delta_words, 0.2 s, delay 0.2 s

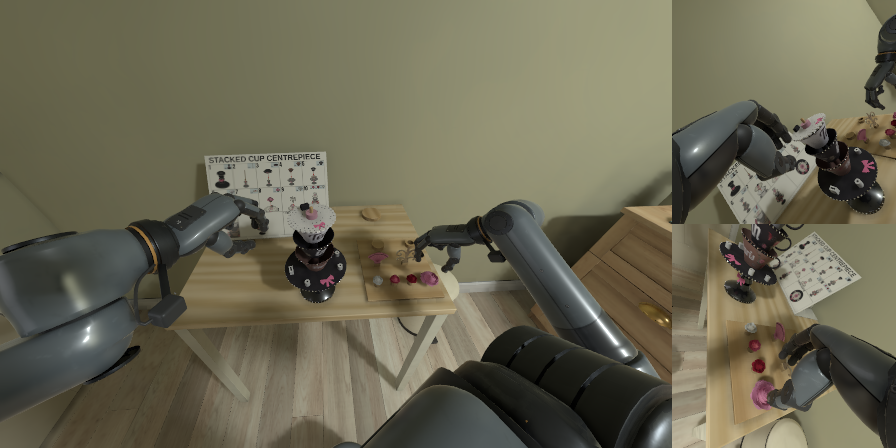R 262 458 411, -4 100 2, -79 -4 61, 52, tips 16 13 124, 27 81 125, 6 81 125, -13 40 67. L -146 262 299, 25 82 52, -38 58 -72, 19, tips 17 -29 123, 25 -65 124, 6 -65 124, -13 -40 67. Base. Head -34 39. Camera 1303, 0 62 78, 100 0 0

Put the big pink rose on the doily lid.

R right 14 down 15 away 1 cw 4 open 1t500500500i500500500m500500500r500500500 L right 0 close 1t500500500i500500500m500500500r500500500 B500500500
